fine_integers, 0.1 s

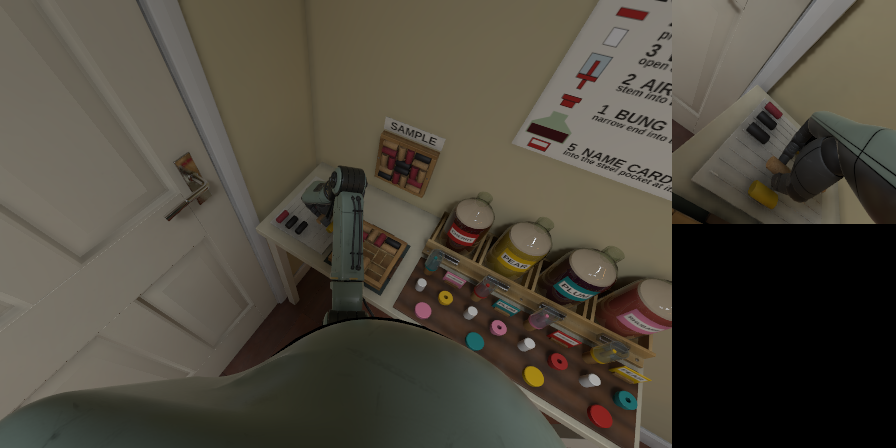R 601 268 55, 14 -12 -98, 27 96 -8, 6, tips 19 39 149, 21 75 150, 8 52 83, -13 48 73. Base. Head 21 55. Camera 98 27 802, 53 21 -82, 36 -93 0
60139,26815,5451,3925,29533,-1516,567,1936,3895,14876,2093,7509,15030,818,5235,8263,-1316,4829,7347,0,0,0,3715,9590

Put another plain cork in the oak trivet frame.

58456,23990,7038,7026,29206,-1897,0,2036,4698,14665,2199,6695,14827,818,5235,7863,-1316,4929,7047,12,0,1,3717,9590
